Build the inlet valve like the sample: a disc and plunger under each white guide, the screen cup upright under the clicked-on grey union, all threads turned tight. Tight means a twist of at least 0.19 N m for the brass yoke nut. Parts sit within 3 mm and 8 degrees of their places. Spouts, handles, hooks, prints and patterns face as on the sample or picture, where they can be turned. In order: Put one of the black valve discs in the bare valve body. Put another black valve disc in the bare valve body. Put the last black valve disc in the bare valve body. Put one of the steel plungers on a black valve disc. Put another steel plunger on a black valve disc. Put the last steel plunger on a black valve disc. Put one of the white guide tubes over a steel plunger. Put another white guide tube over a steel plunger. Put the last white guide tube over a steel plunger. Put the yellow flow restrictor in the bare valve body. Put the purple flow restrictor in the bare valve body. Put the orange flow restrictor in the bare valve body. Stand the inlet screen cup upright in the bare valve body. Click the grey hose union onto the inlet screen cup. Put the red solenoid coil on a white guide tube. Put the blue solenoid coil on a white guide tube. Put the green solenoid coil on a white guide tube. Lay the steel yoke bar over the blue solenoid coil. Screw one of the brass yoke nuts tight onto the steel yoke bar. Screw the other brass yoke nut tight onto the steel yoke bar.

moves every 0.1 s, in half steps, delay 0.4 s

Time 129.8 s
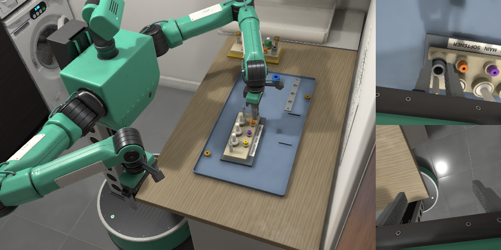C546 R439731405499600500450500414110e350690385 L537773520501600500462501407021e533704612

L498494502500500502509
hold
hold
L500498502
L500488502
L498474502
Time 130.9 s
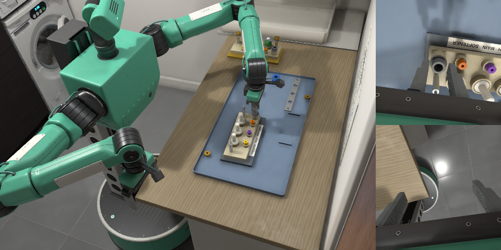C546 R439731405499600500450500413110e350690385 L537770520500600500462500407030e533702613

L505514580500438500500e471506572
L505516578500434500500
L505516578500432500500
L505516578500432500500
L503516578502432500500
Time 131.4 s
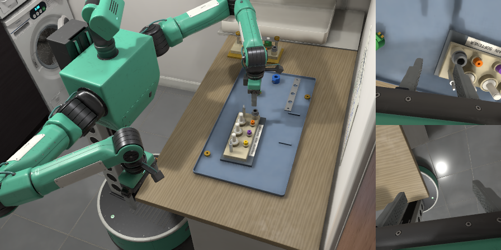C546 R439731405499600500450500413110e350690385 L538765533500600500484500401051e528702625

L503516578502434500500
L503516576500434500500
L505516578500432500500
L505516576500434500500
L503516572500444500500
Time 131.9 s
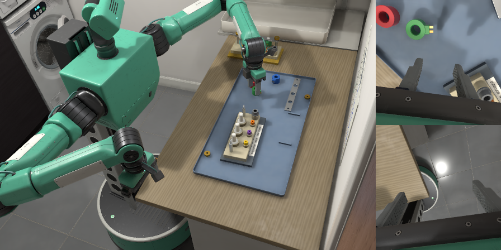C546 R439731405499600500450500414110e350690385 L539770553500600500545500411051e518706644

L503516566500456500500
L503514550500474500500
L502512530500490500500
L500508514
L498504506
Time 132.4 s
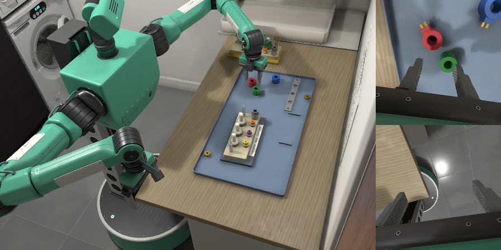C546 R439731405499600500450500413110e350690385 L541774574500600500587500451051e505713660

L498502502
hold
hold
hold
hold
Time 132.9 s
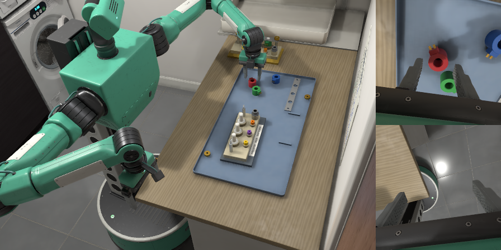C546 R439731405499600500450500414110e350690385 L541777581500600500592500462051e500715665

hold
L498498498
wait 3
L498506502500508500500
L498516500500516500500
L498524500500512500500
L498524500500506500500
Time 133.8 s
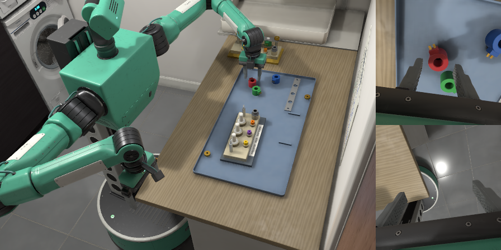C546 R439731405499600500450500413110e350690385 L541778581500600500592500462051e500715665

L498516502
L498508502
hold
L498500500
L498498500500500498460
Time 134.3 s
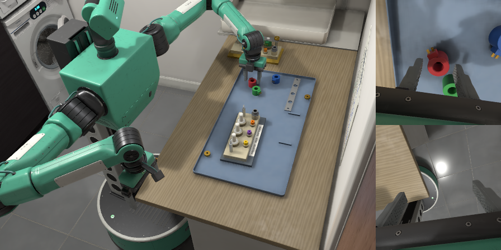C546 R439731405499600500450500413110e350690385 L541782581500600500589500454051e500715664

L498498500500500498460
L498498500500500500460
L498498500500500500490
L498498500500500500490
L498498500500500500490
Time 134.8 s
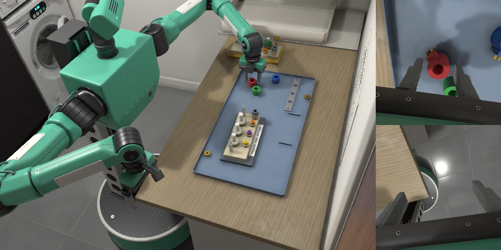C546 R439731405499600500450500413110e350690385 L541784581500600500589500454043e500715664

hold
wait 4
L498484500
L498468498
L494444488e506484492
L488426474500502500500
